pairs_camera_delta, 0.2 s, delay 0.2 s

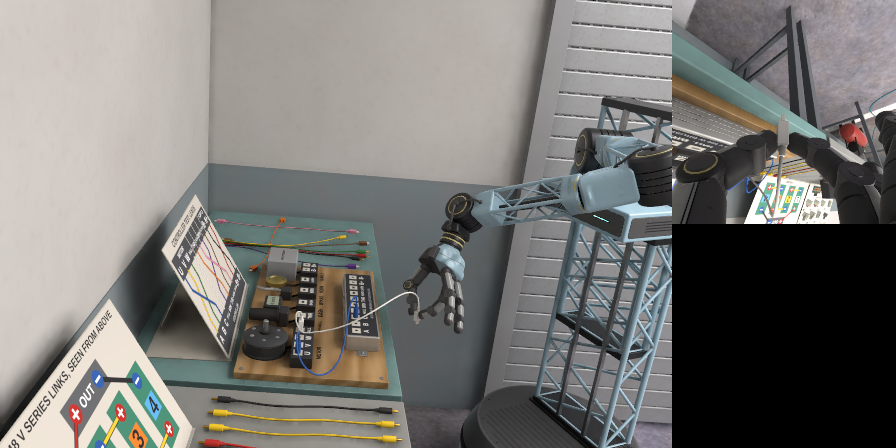R 210 212 1612, -45 87 -20, 74 24 -63, 5, tips 0 -17 175, 30 100 174, 0 11 177, -30 99 174. Base. Camera 1612, 8 -94 -32

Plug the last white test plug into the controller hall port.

position x=-57 y=-61 z=-2 rotation rx=-0.2 ry=-22.2 rz=-8.0 grip=-5 thumb thumb_x=+0 thumb_y=+22 thumb_z=-11 index index_x=+0 index_y=-2 index_z=+1 middle middle_x=+0 middle_y=-32 middle_z=-18 ring ring_x=+0 ring_y=-5 ring_z=+2 | base forward=+0 left=+0 turn_left=+0.0
